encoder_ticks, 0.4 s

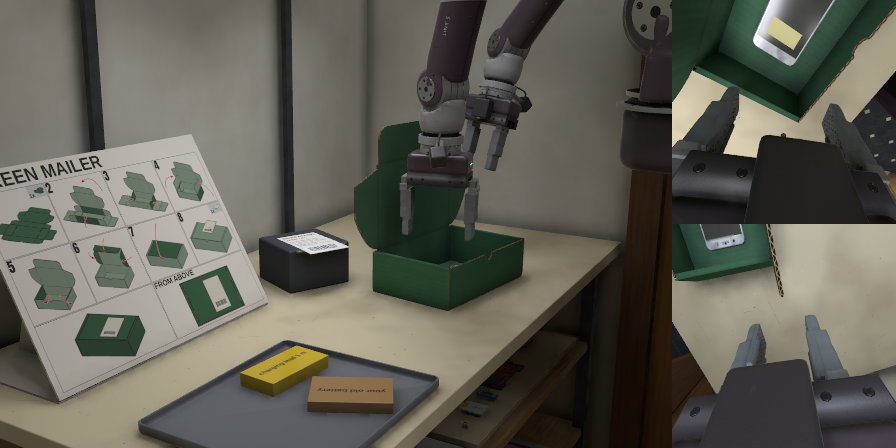R joints 7 44 30 67 26 40 -118, 548 -189 180, 8 28 -96, 100 -1 8, 44. L joints -13 49 17 97 0 16 -57, 444 102 121, 1 0 -100, -94 -35 0, 90. Torso joints 874. Base. Camera -278 1191 455, 63 -74 -24, -76 -65 0
2132,2552,2385,2805,2346,2504,708,44,1903,2602,2244,3154,2051,2234,1400,90,874,0,0,2048

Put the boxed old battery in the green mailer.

2132,2551,2385,2806,2345,2503,708,44,2076,2541,2297,3248,2032,2154,1558,90,874,0,0,2048
